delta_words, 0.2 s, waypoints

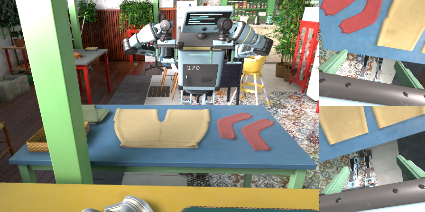R 45 318 1587, 0 100 0, -99 0 12, 110. L 367 310 1444, 0 100 0, -99 0 11, 110. Base. Camera 663, -1 38 92, 100 2 0

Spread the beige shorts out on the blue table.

R left 1 tipaway 0 L left 1 tipaway 0 B506474498
